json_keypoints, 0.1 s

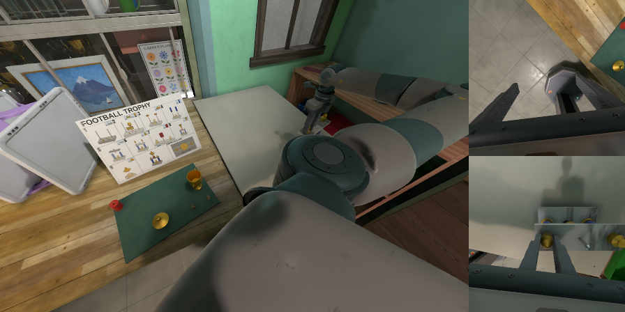R 142 -776 197, 0 0 -100, -41 -91 0, 26. L 410 365 396, 0 0 -100, 37 -93 0, 128. Base. Head -55 50. Camera 96 -64 708, 37 -53 -76, -82 -57 0
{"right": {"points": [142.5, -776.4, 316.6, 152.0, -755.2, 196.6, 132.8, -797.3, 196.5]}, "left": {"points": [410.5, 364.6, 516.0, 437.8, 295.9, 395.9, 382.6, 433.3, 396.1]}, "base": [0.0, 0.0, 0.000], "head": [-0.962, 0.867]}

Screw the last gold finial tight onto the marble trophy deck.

{"right": {"points": [142.0, -777.0, 316.6, 150.8, -772.0, 196.6, 133.0, -781.7, 196.7]}, "left": {"points": [410.4, 364.8, 515.6, 437.7, 296.0, 395.6, 382.6, 433.3, 395.6]}, "base": [0.0, 0.1, 0.000]}
